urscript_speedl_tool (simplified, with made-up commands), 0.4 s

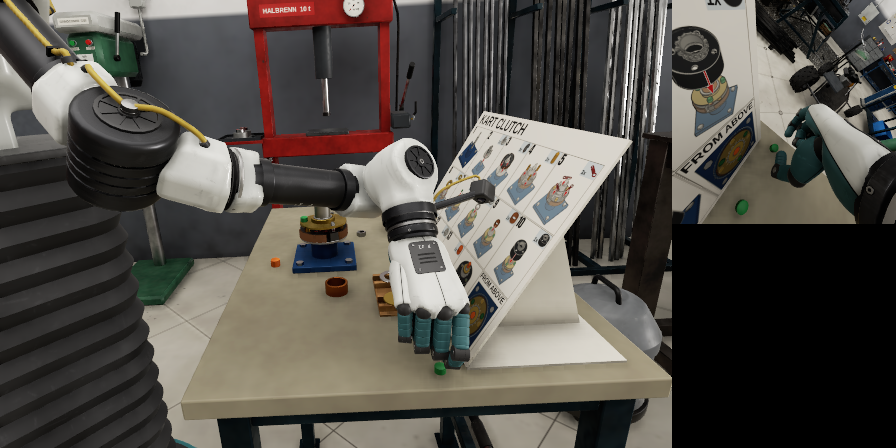R 105 309 412, -1 100 0, 15 0 -99, 13, tips 17 27 107, 17 67 108, 6 43 74, -10 40 66, -21 39 60. Base. Camera 1185, -2 32 95, 100 5 0

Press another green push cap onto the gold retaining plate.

speedl(in_tool([0.000, -0.002, 0.054, 0.00, 0.00, 0.00]), a=5)
rq_move(219)
set_thumb([0.000, 0.000, 0.000])
set_index([0.000, 0.000, 0.000])
set_middle([0.000, 0.000, 0.000])
set_ring([0.000, 0.000, 0.000])
set_little([0.000, 0.000, 0.000])
set_base([0.000, 0.000, 0.000])
